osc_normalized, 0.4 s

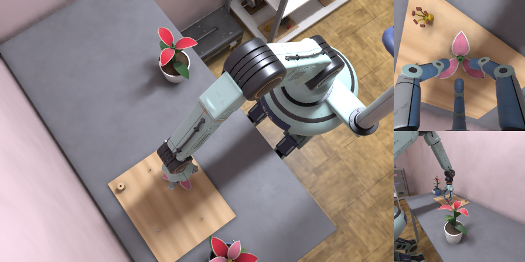R 452 -28 871, 0 0 -100, 3 100 0, 37, tips 0 -26 147, 23 13 147, -23 13 146. Base. Camera 550 203 2160, -17 -23 -96, -79 61 0

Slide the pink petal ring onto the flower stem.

[0.000, 0.002, -0.014, 0.000, 0.000, 0.000, 0.49, 0.000, 0.000, 0.000, 0.000, 0.000, 0.000, 0.000, 0.000, 0.000, 0.000, 0.000, 0.000]
